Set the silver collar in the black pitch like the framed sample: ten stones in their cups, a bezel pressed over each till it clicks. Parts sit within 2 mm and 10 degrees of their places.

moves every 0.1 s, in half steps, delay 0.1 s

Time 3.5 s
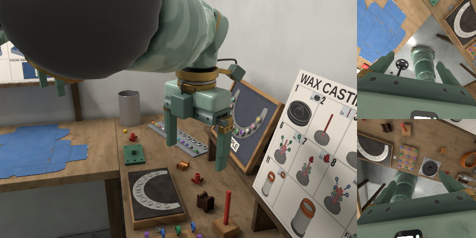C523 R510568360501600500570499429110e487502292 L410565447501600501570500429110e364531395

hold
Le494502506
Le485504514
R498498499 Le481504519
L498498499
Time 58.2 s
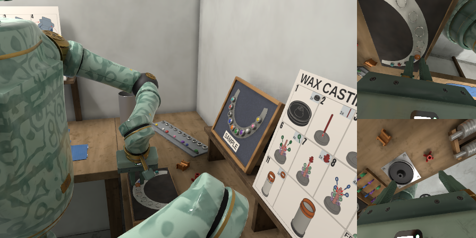C523 R510612309500600500493500400110e449561270 L471632428492594532403500476015e473572482

L500510500
L500510500
L500506500
L500504500
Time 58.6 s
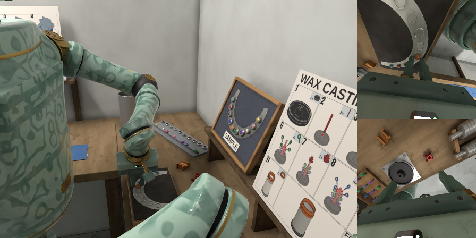C523 R510612309500600500493500400110e449561270 L471633428492594532403500476015e472574482

L500504500
hold
hold
L498500499500500500506
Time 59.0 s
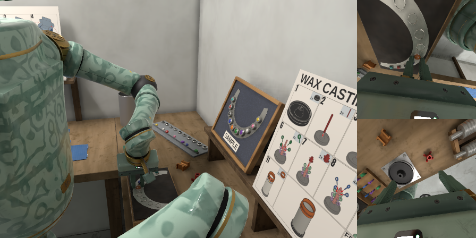C523 R510612309500600499493500400110e449561270 L471634428492594532403500476015e472574482

hold
L500498500
L499490502
L501482504
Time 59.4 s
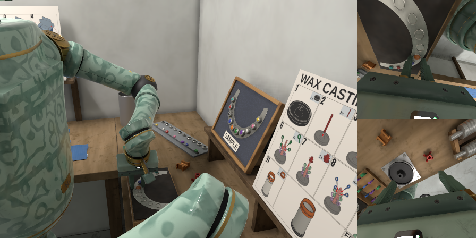C523 R510612309500600500493500400110e449561270 L471634428492594532403500476021e472574482

L516480522496496499500
L532482544490490497504
L542488564487488496500e453502581
L551496577483486494500
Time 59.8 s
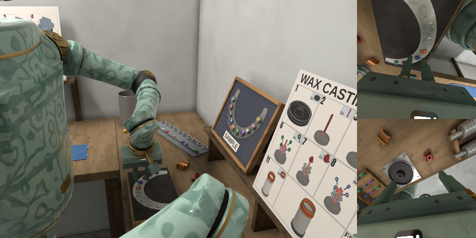C523 R510613309500600500493500400110e449561270 L475630433492595529404500473025e470571489

L553500584483484494500
L551500584483482493500
L550500586483482493500
L548500587484482491500
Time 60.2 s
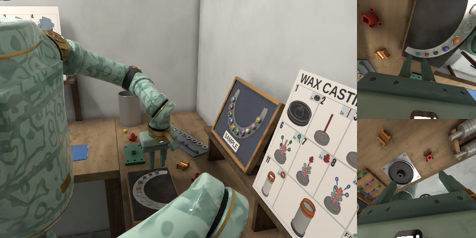C523 R510612309500600500493500400110e449561270 L486630450493599515408500461025e456571507

L545498588482480490500
L543498588482480490500
L543498588485480489500
L548500585485480489500
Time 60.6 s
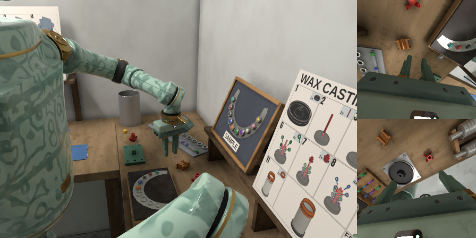C523 R510612309500600500493500400110e449561270 L496630470499600501415499448025e443567518

L556504579485484489500
L564508569487490489500
L570520550490498491500
L569530528492504491500
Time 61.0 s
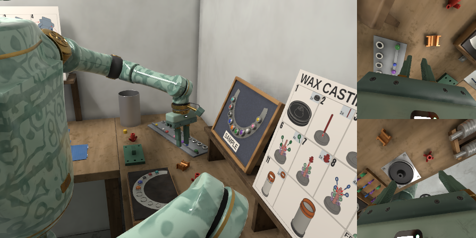C523 R510612309500600500493500400110e449561270 L508631488507599490421499438025e438565521

L551532512496504494500
L528528503499502497500
L511516497501502498500
hold
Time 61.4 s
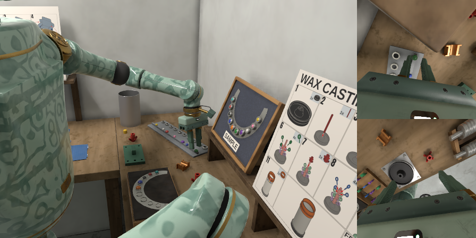C523 R510612309500600499493499400110e449561270 L520637492510598485420499440025e444570516

hold
hold
hold
L503506499
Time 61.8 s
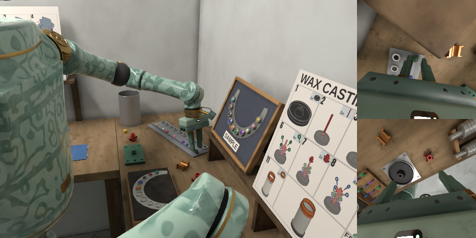C523 R510612309500600499493500400110e449561270 L520638492511598486420500441025e444570516

L504510499
L503510497
L503508499
L500506500
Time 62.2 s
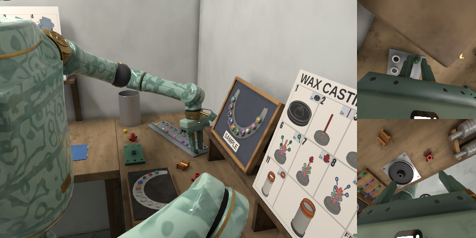C523 R510612309500600499493500400110e449561270 L521640492510598486420500441025e445571515

hold
L501500498
L500500500500500500488
hold
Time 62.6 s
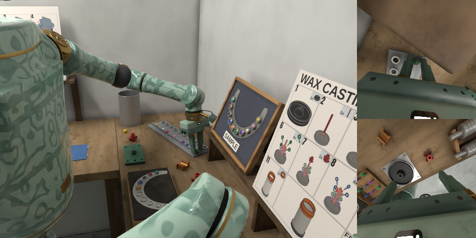C523 R510612309500600499493500400110e449561270 L521641491511598486420500441025e445572514

hold
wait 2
L498494499
L498486499
L499478502
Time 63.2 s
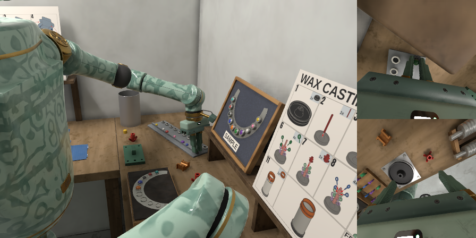C523 R510612309500600499493500400110e449561270 L521640492510598486420500441015e445571515

L497474503
L497482503
hold
hold
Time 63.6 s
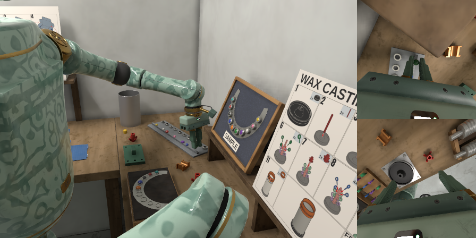C523 R510612309500600499493500400110e449561270 L520636492511598486420500441015e445569516

hold
L483484494498498499500
L462468488498494499500
L438468470498494499500
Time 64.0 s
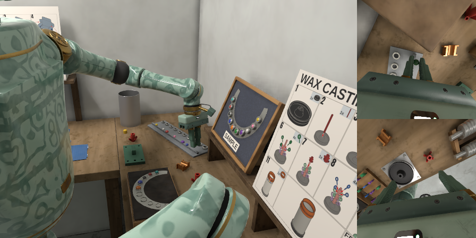C523 R510613309500600500493500400110e449561270 L518634491511598485420500440015e444569517

L424478448498498499500
L427488428498506499500
L438496413498512499500
L447500403499518502500
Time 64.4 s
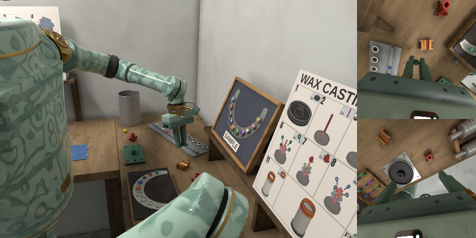C523 R510612309500600500493500400110e449561270 L503630478512598484420501440015e435564523

L453500399501520503500
L455500397501520503500
L457500400499522502500
L454500401499522502500
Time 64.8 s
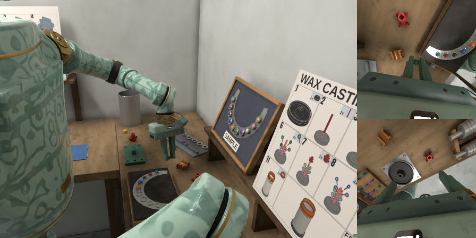C523 R510612309500600499493499400110e449561270 L493630456509598484412500453015e439569520

L452500400499520502500
L452500402500518500500
L449500404500516500500
L447500409500516500500
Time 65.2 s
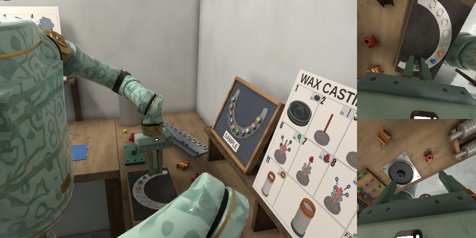C523 R510612309500600499493499400110e449561270 L483630435506598483406500466015e447576511

L453502418500514500500e531536443
L465508440499510502500e519532454
L476514463499506502500
L488510484
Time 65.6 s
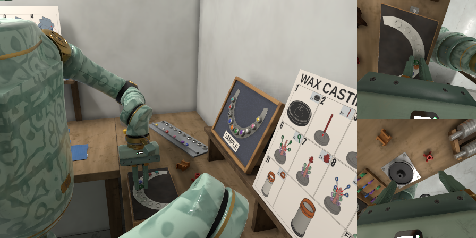C523 R510613309500600500493500400110e449561270 L474631419504598483403500475015e454584499

hold
L498500499
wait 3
L498504499
L498508499
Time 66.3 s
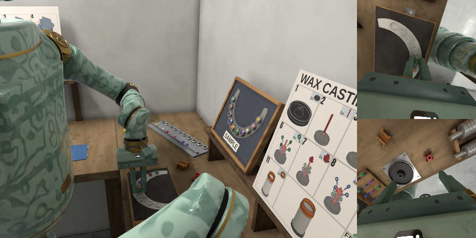C523 R510612309500600499493500400110e449561270 L473632418504598482403500476015e454585497

L500508500
L500506500
L500504500
L500504500
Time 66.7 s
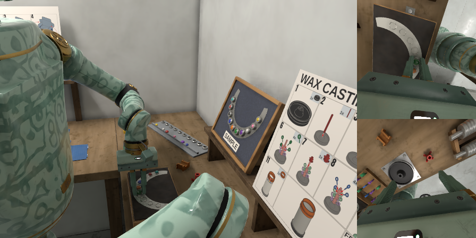C523 R510612309500600500493500400110e449561270 L473634417504598482403499476015e453586497

hold
hold
L500500500500500500506
hold
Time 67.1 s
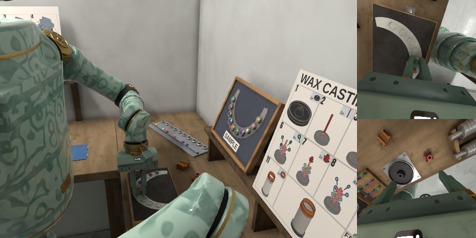C523 R510612309500600499493500400110e449561270 L473634417504598483403500476016e453586497

hold
L497500501
L497496501
L500486500
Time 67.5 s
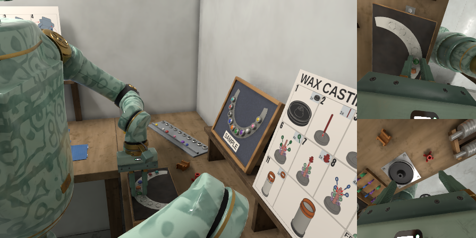C523 R510612309500600500493500400110e449561270 L473635418504598483403499476021e453586497

L506478514
L515476538503500499500
L523482564504500501504
L531492586506500502500
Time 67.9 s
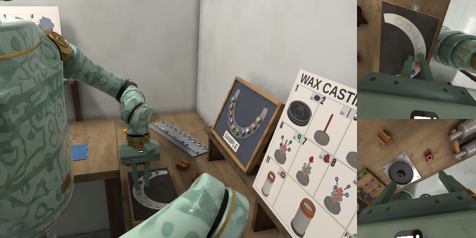C523 R510612309500600500493500400110e449561270 L476630423504599484403500476021e453583500

L534498595506500502500
L536500598504500501500
L535500600504500501500
L535498600506500500500
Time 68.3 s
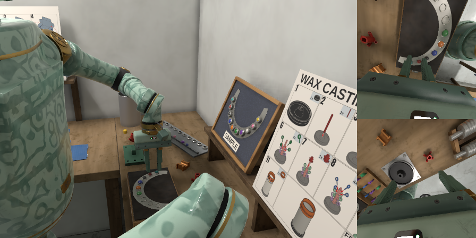C523 R510612309500600500493500400110e449561270 L483630444503599487403499476025e446574513

L536498598506500500500
L536500598506500502500
L536500598506500502500
L536498598506500500500
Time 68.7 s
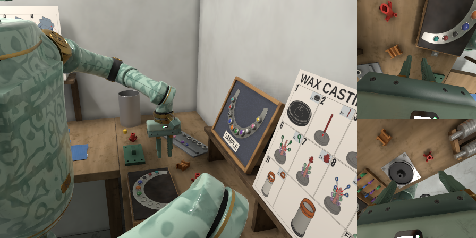C523 R510612309500600500493500400110e449561270 L491630466502600491403499476025e439567521

L536498598506500500500
L536498598506500500500
L536500598506500500500
L536504598506500502500
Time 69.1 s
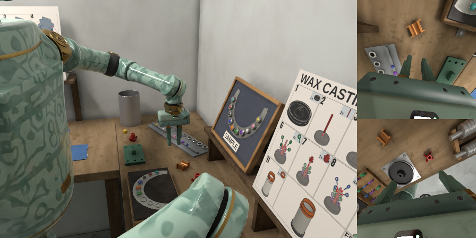C523 R510612309500600500493500400110e449561270 L499630488501600495403500476025e435562524

L533512593
L530524583504500499500
L521532564506500500500
L513534538
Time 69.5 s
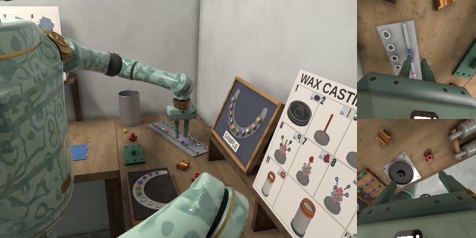C523 R510612309500600499493500400110e449561270 L506634507500600498403499476025e436563523

L505526516
L501512504
hold
hold
